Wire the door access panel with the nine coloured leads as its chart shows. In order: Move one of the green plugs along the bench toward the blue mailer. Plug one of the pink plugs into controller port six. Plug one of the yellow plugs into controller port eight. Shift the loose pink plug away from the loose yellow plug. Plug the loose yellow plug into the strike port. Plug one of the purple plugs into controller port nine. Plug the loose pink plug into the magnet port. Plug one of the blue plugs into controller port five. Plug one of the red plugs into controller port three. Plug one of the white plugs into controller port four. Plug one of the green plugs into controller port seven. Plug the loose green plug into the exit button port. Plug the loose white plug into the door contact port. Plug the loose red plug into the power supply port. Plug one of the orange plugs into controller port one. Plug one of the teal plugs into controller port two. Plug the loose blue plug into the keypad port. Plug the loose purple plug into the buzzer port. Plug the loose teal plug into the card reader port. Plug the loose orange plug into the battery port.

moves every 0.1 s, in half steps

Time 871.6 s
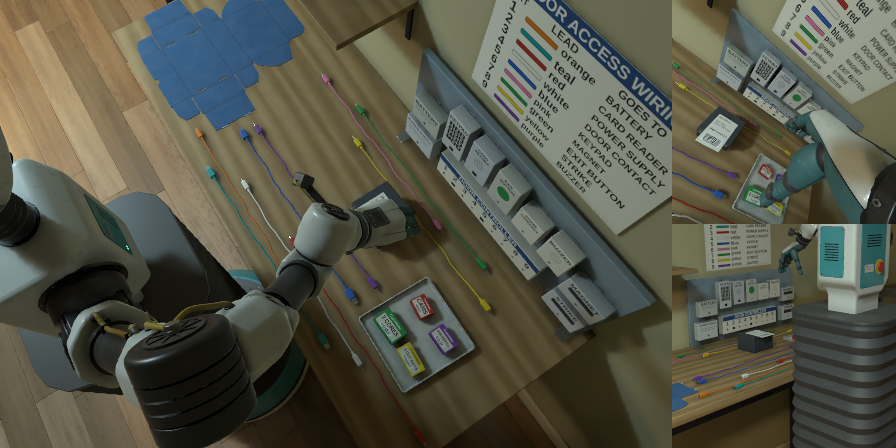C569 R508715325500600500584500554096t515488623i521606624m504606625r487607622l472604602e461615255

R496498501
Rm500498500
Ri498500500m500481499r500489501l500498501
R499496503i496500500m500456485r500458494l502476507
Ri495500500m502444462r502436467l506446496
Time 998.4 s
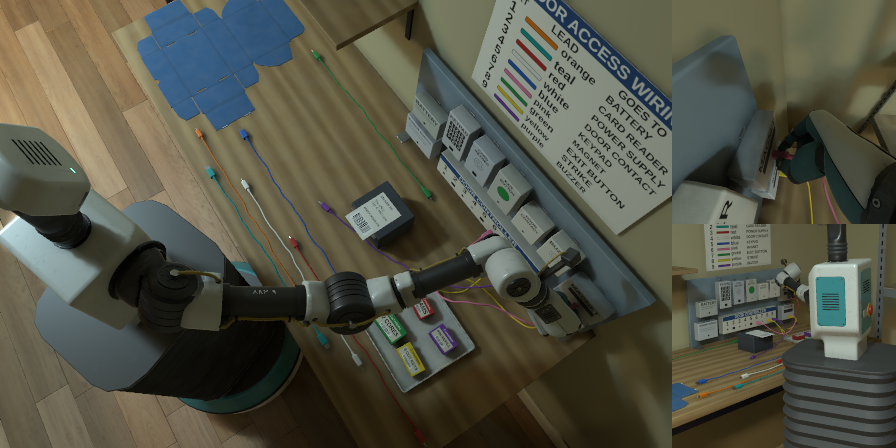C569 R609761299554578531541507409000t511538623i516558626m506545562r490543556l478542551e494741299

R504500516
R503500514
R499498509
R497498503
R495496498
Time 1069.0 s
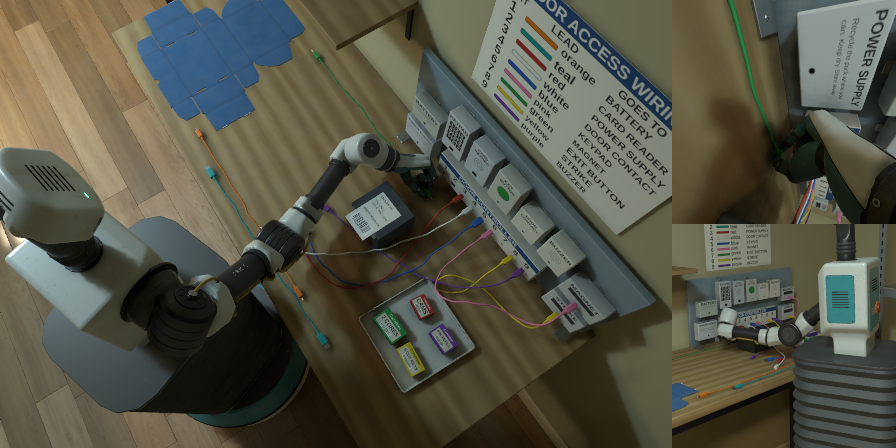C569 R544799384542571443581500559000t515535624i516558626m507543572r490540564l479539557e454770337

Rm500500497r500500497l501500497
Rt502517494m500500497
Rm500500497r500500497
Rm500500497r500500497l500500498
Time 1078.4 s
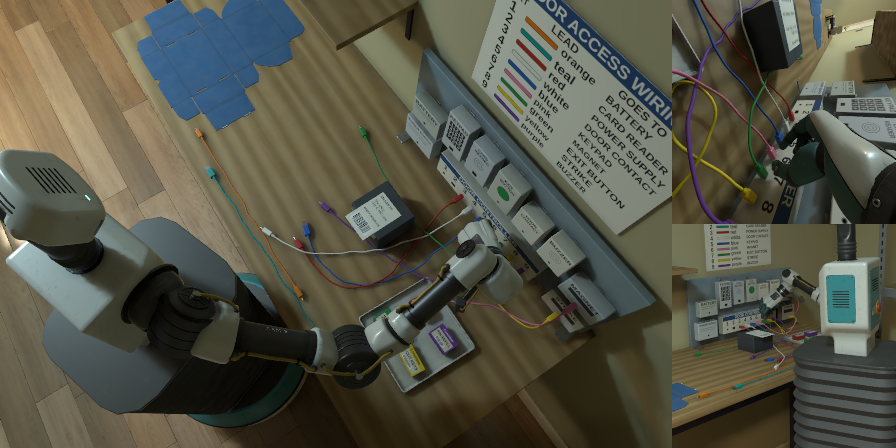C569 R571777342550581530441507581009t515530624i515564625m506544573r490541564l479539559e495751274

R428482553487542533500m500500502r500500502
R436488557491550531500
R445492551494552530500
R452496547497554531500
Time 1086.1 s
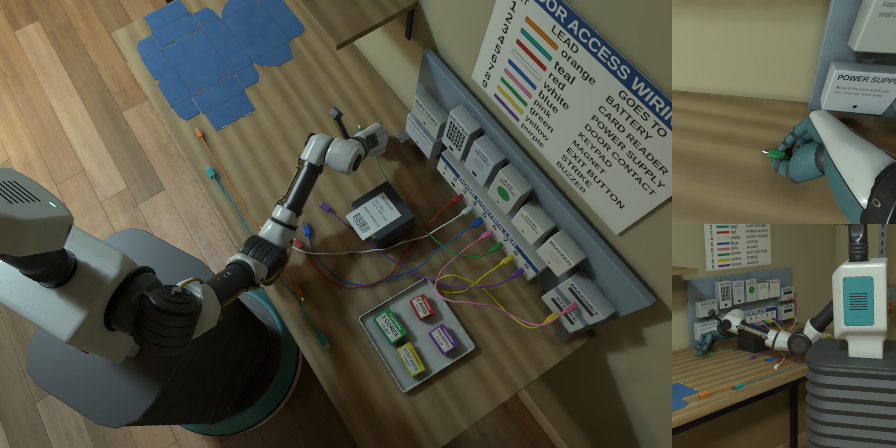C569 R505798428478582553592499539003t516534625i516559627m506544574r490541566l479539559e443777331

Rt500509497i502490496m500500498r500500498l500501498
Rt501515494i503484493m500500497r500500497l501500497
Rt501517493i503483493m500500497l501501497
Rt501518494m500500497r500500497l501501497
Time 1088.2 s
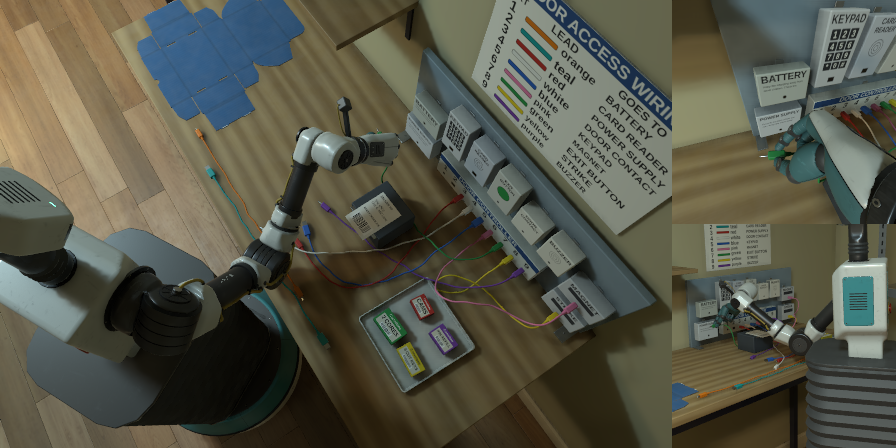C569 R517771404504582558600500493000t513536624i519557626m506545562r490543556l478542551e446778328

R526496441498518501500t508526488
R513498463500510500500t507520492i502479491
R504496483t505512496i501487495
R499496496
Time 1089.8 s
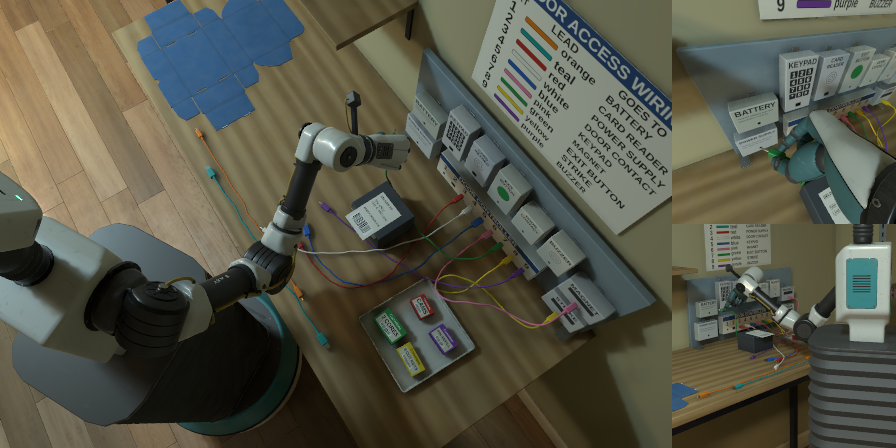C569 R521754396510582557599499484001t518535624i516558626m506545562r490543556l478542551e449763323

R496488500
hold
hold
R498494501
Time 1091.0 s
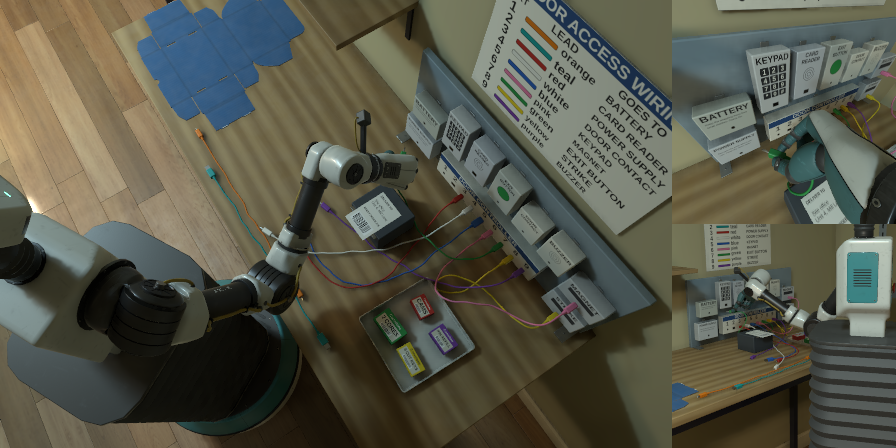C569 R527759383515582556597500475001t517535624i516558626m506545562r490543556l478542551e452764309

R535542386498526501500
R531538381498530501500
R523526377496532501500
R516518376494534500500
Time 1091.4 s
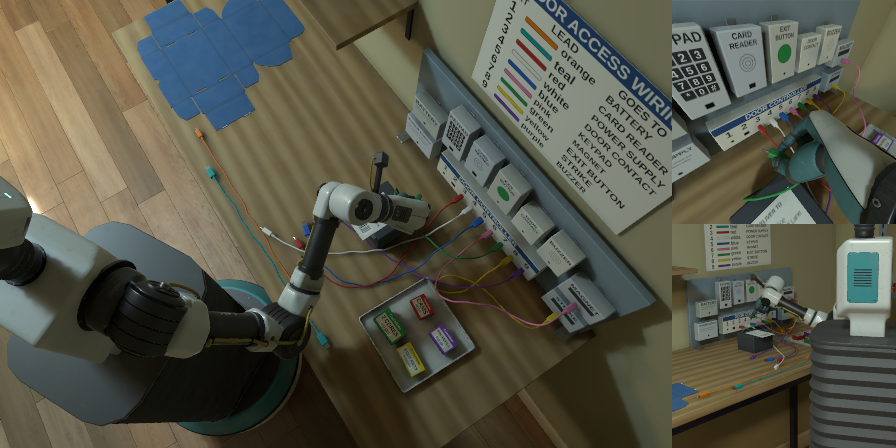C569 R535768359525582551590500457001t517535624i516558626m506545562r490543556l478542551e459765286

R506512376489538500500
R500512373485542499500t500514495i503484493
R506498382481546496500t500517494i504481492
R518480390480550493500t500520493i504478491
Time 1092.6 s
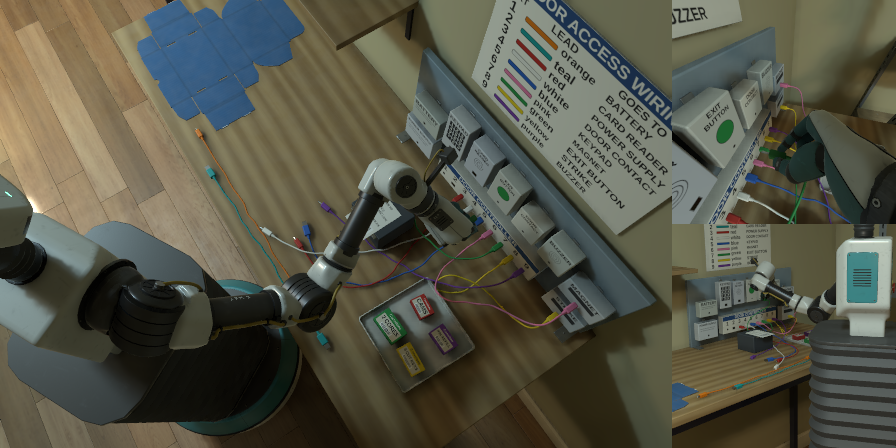C569 R561752345549582530552499415001t515535624i516556625m506545562r490543556l478542551e472751303

R531496531
R521500520
R508500510t504527488
R501498504500500500500t504519493i503481492
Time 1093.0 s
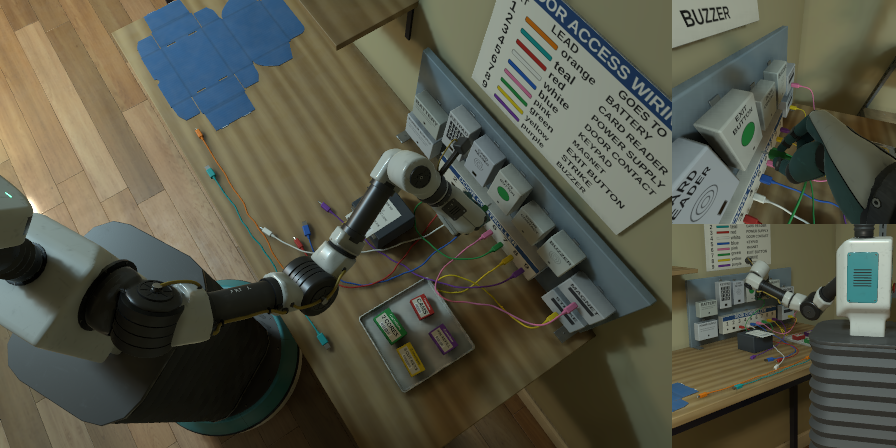C569 R566753350548582531554500416001t515535624i517557626m506545562r490543556l478542551e473748309

Rt503512496i502487495
hold
hold
hold
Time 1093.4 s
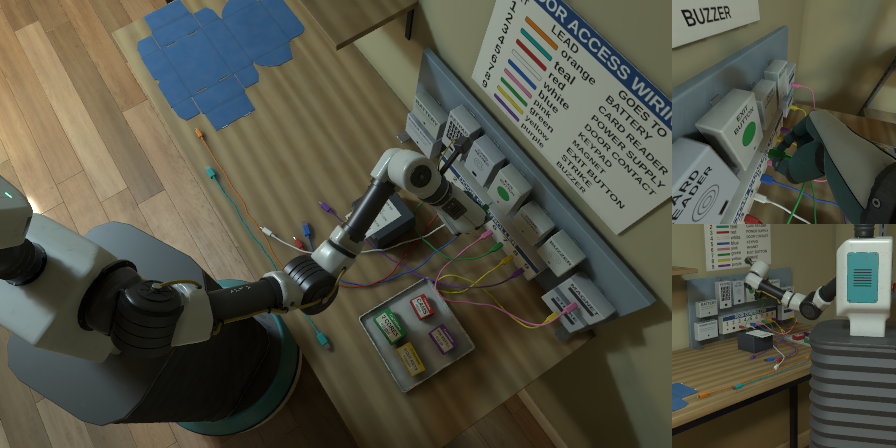C569 R566753350548582531553500415001t516535624i517557626m506545562r490543556l478542551e473747309

hold
R500498500499506503500
R503498501498510505500
R503498503496512506500
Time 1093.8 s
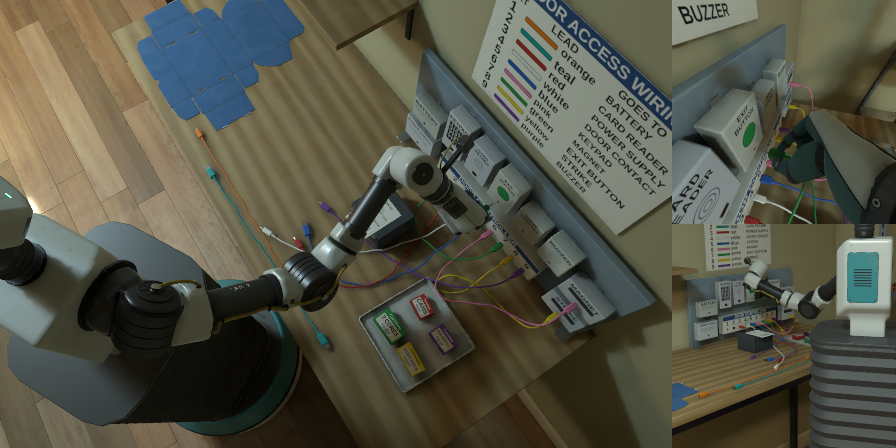C569 R567753350548583528550501414002t517535624i517557626m506545562r490543556l478542551e474746311

R503498503497510503500
R503498503499506503500
R503498503498504501500
R503496503
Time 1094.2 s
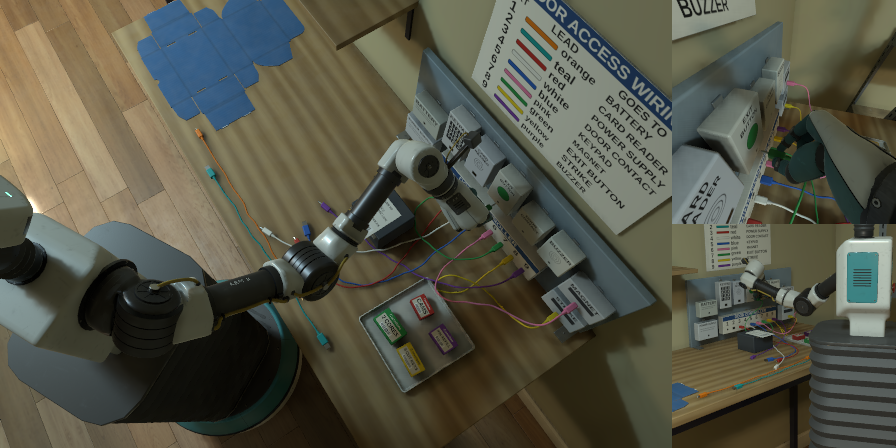C569 R568754351547585524546500411002t517535624i517557626m506545562r490543556l478542551e474743316

R504496505
R506494504
R506494504
R505494502503502501500
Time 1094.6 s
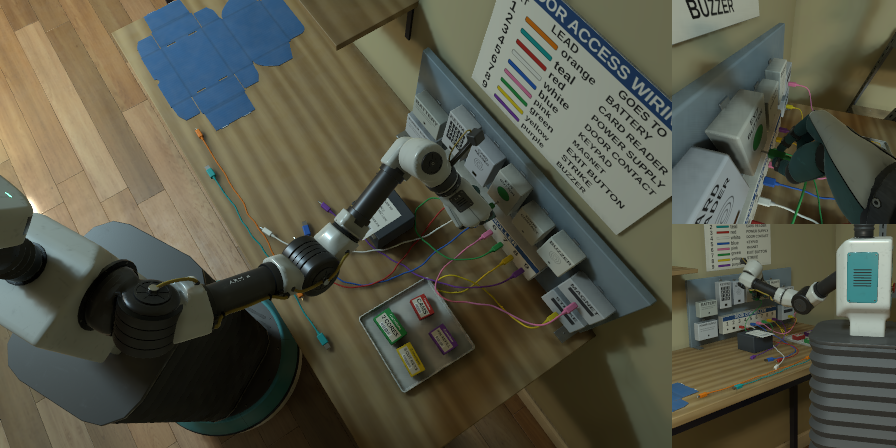C569 R570753352547585524546500411002t517534624i517557626m506545562r490543556l478542551e474741317

R503496503503504501500t503513496i501487495
R504496505503506501500
R505496509503504501500t505516495i502484494
Rt505519493i503482492
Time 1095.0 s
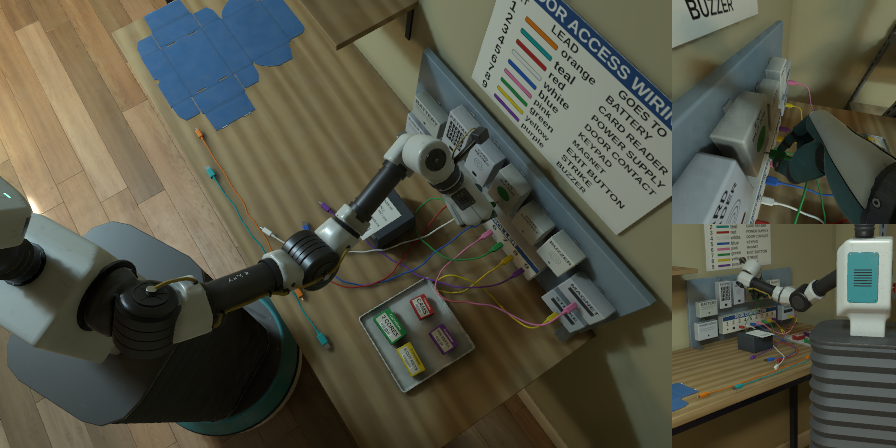C569 R571753352547585524543502410001t516535624i517557626m506545562r490543556l478542551e475738320

R503496503502502499500t505522492i503479491
Rt505524490i503476489
Rt505526489i502473487
Rt506527488i501471485
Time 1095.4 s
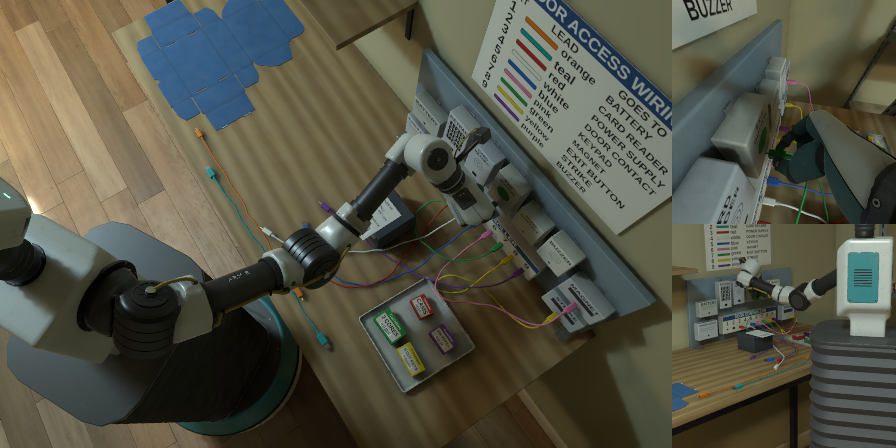C569 R571753353547585524542502409000t516536624i518557626m506545562r490543556l478542551e475738320

Ri504472486
hold
Rt508529486i506471485
R501498502t508533483i507467482
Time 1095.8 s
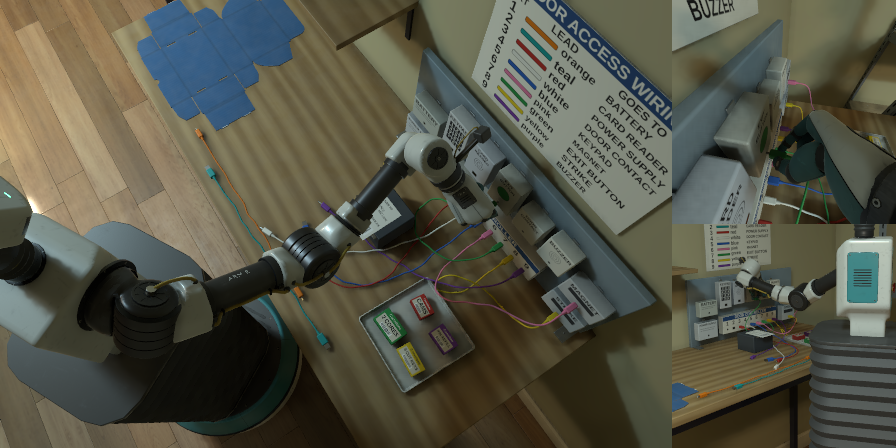C569 R571753353547585524542502409000t516536624i516557625m506545562r490543556l478542551e475738320

R502498506503502501500t508534483
R505498509503504501500i507466481
R506498510503506501500
R509498512503506501500
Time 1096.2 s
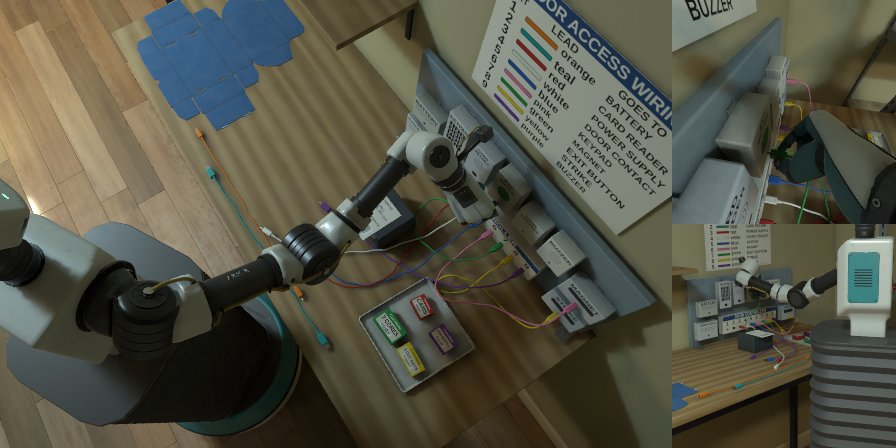C569 R572753353547585523540504408000t515536624i516557626m506545562r490543556l478542551e475735322

R510498515505504502500
R511498517505504502500
R511500517504504500500t506532484i508465480
R511500517504504499500
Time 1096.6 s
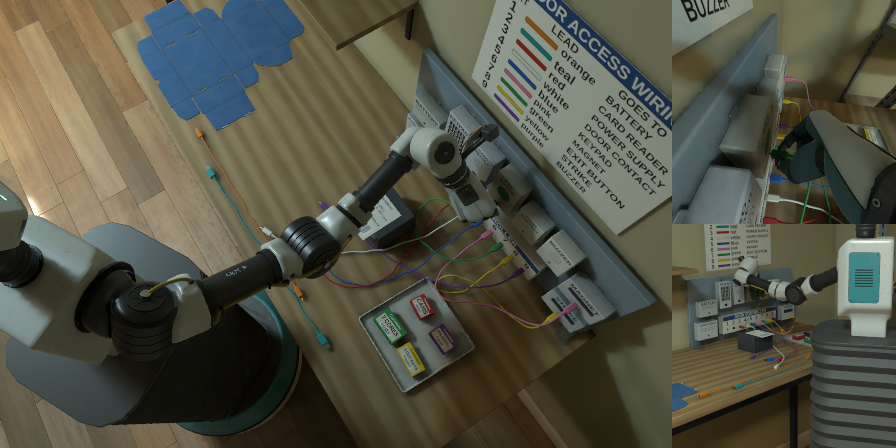C569 R572753354546586523536506407000t512538623i516558626m506545562r490543556l478542551e476732325

hold
hold
hold
R499498509
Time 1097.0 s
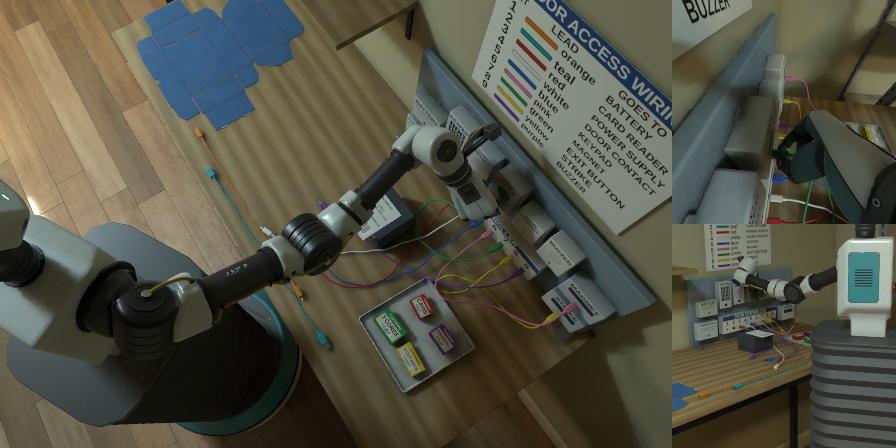C569 R573753354547585523534507406000t511538623i516559626m506545562r490543556l478542551e476731326

R497496503
R497496497
R495496493
R494494496500500500500
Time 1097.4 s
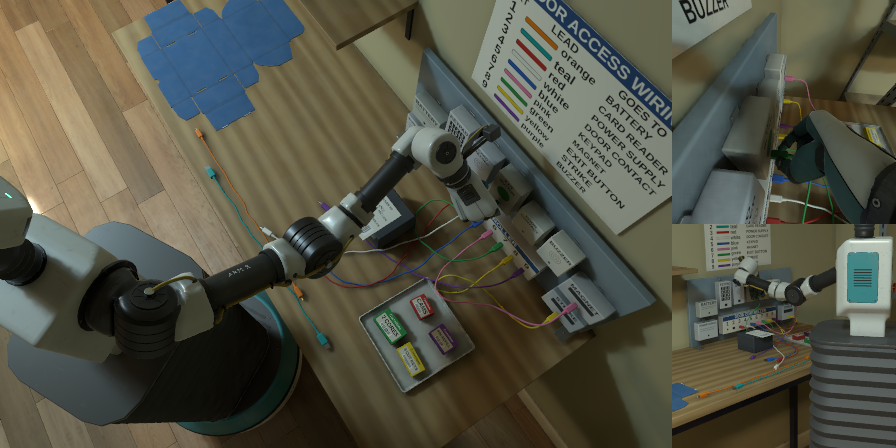C569 R573753354547585524535507407000t512538623i516558626m506545562r490543556l478542551e476733324

hold
Rt506525489i506470486
Rt505518494i504478491m500501499r500501499
Rt504514495i503482493
hold
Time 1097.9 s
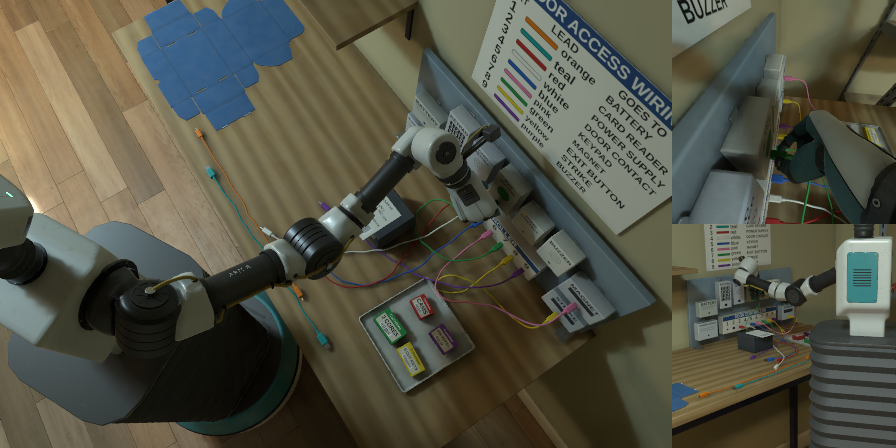C569 R573753354547585524535507407001t513536624i516558626m506546561r490543555l478542550e476733324

Rm500500501
R494494496t504519493i504479491
Rt504516495i503482493
Rt504519493i504479491
Rt504523490i503476489
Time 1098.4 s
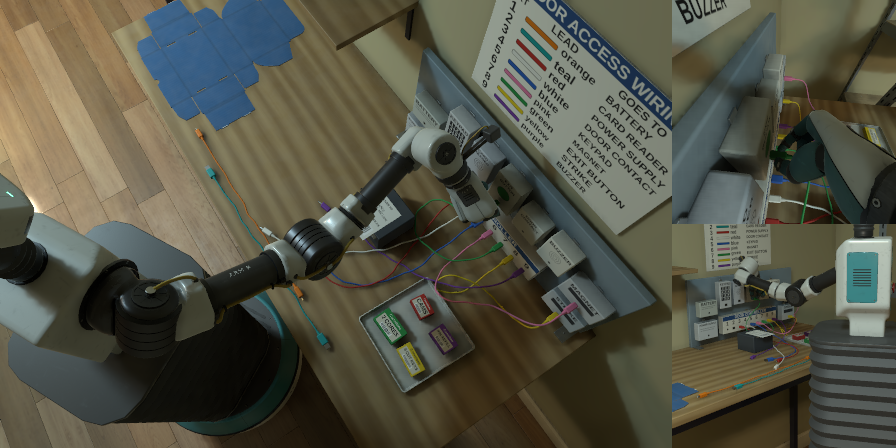C569 R573753354547585524535507407001t513535624i516557626m506546562r490543555l478542550e476733323

Rt505527488i505473487
Rt505530486i505470485
Rt506532484i505467482
Rt503517494i502482493
Rt501500500i501500500
Rt500498500i501502500
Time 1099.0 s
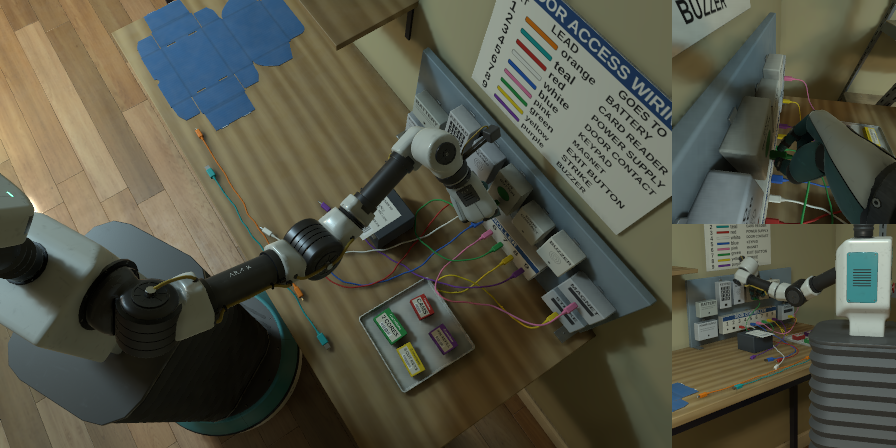C569 R573753354547585524535507406001t513536624i517558626m506546562r490543555l478542550e476733323

Rt500496500i500504500
Rt500497500i500504500
Ri500503500
Ri499502500m500499502r500499502l500499501
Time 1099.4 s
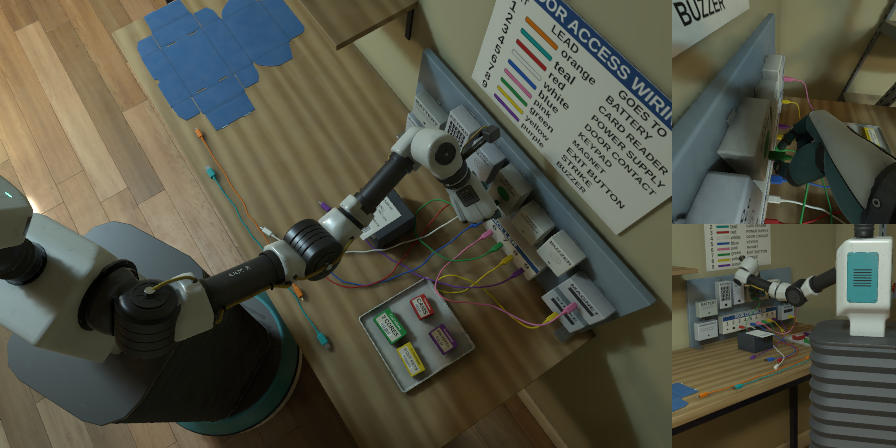C569 R573753353547585524535507406007t513532624i518562626m506546562r490543555l478542550e476733323

Rt501499500m500499505r500499504l500499503
R493488498500498500500i498501499m500499506r500498507l501498506
R483474496501496497500m500499504r500499504l501499504
R469462491500494496500t501499501m500500502l501498504
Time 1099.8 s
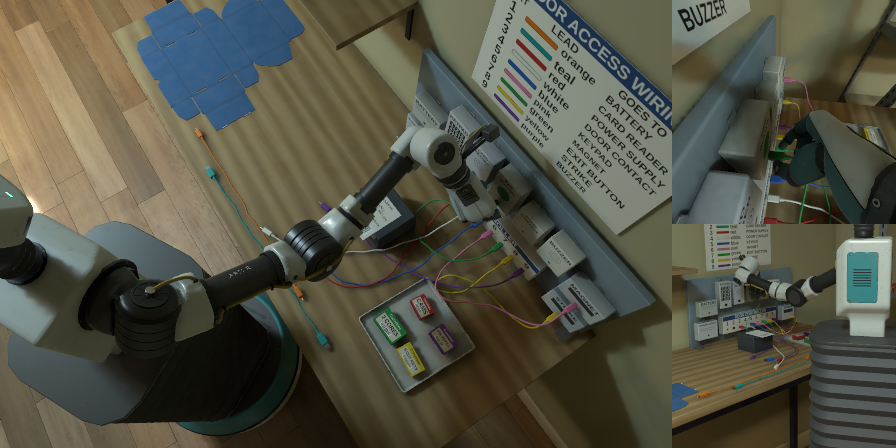C569 R572751353547585524536507407008t514531624i516563625m506544568r490541561l478540555e476734322

R449456490502488495500i499500500m500498504r500500502l501498503
R430460491502480495500t501498500i499501500
R415474492503472497500m500499504l500500502
R403486492501464497500r500500502
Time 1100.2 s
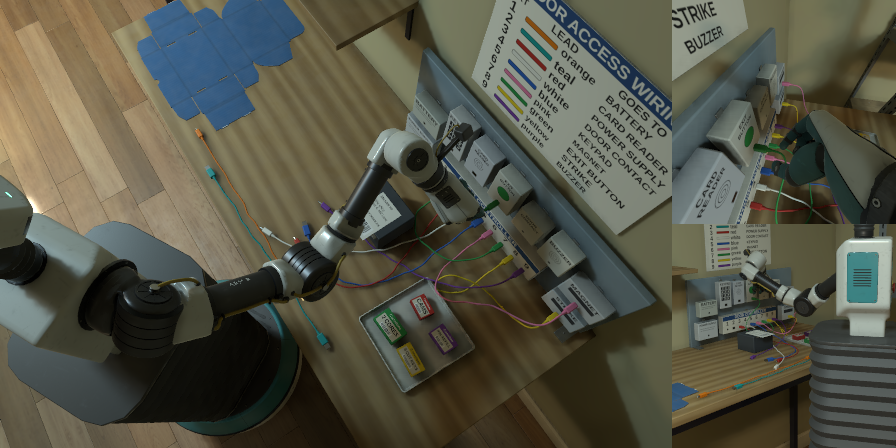C569 R559744352546583532548507412009t515529624i515565625m507542572r490541563l479538558e473745313

R395492495501454497500
R390496499501448497500m500501501l500500501
R389498502500442500500m500501501r500499501
R391498506498440501500
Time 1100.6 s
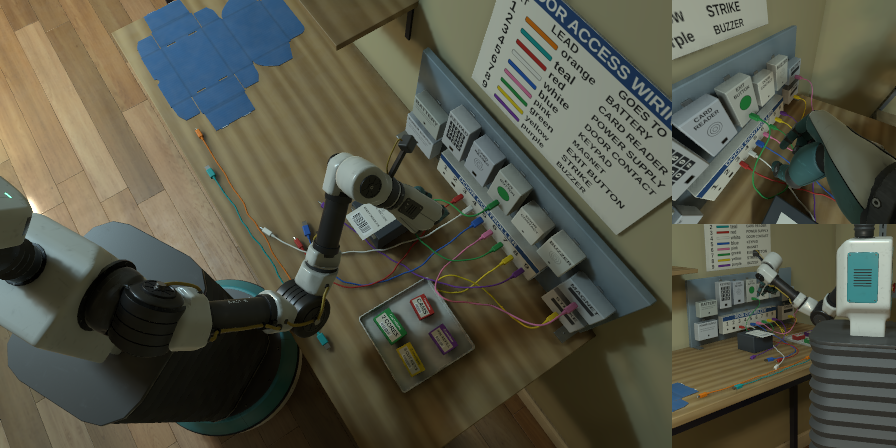C569 R538744352534582546574506433010t515529624i515565625m507543573r490541565l479539559e468757297

R392496509496438501500r500499501
R394496513495438504500
R399496515494438507500
R405498520491440510500
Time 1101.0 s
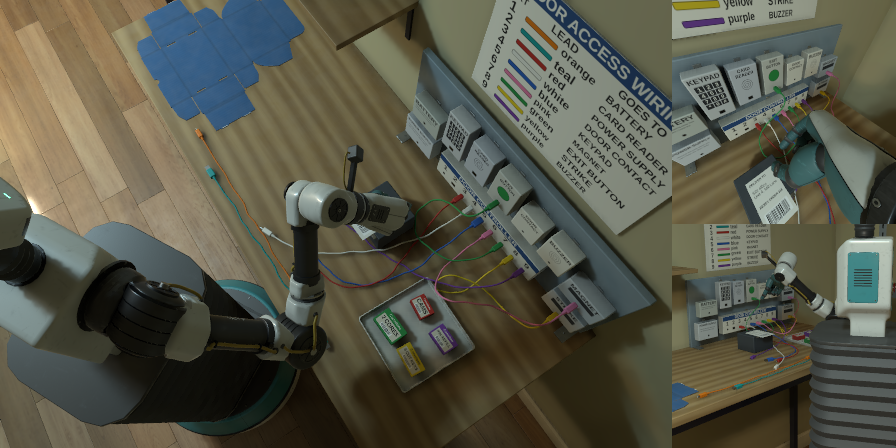C569 R516744354512584553595506469010t515529624i515565625m507543574r490540566l479539560e467759282

R411498526490440513500
R418498532488440513500
R425500533488440513500
R428502536491442514500
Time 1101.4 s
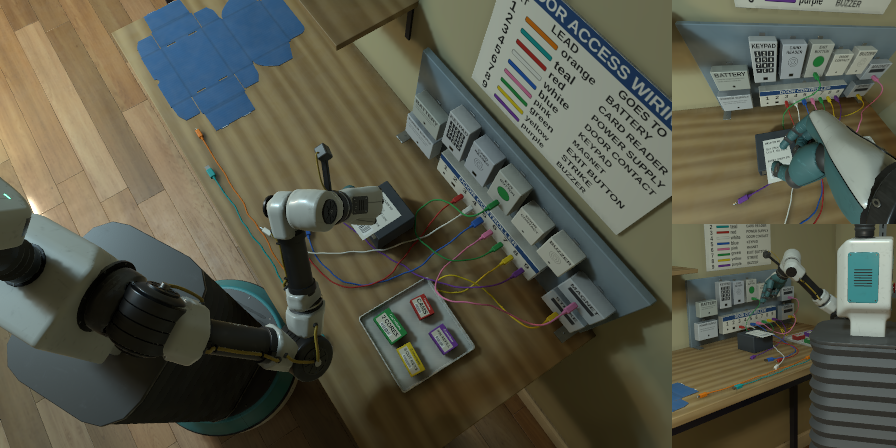C569 R499744358484588545599513509010t515529624i515565625m507543574r490540566l479539560e471756277

R429506534492442514500
R425510533494440513500
R422520530497440514500
R416530528501440513500
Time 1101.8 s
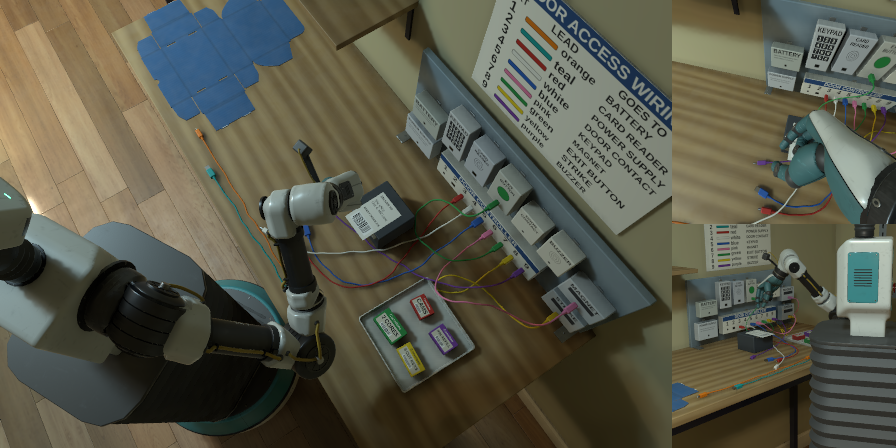C569 R483747363461587530586523547010t515529624i515565625m507543574r490540566l479539560e471755279

R413550525507442512500
R408568523513444512500
R410584516519454510500
R410592507524464506500
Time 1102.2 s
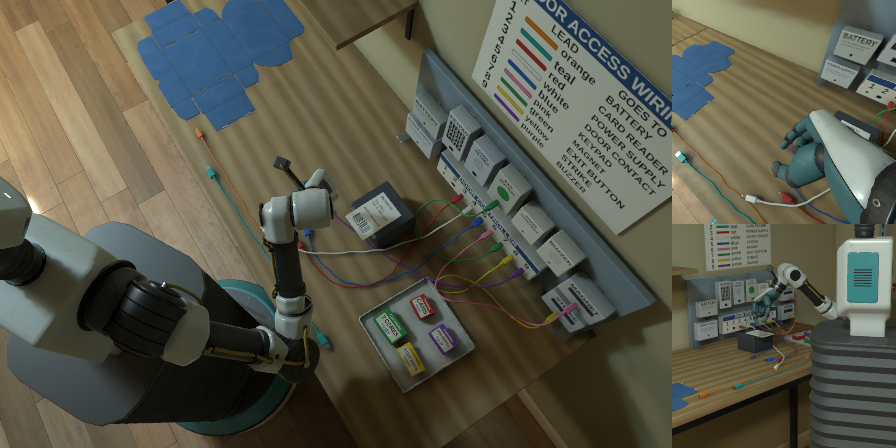C569 R465760367445582518560524576010t515529624i515565625m507543574r490540566l479539560e461764276

R414600493527478498500
R419600480528490494500
R431590466524500489500
R446574459517506487500
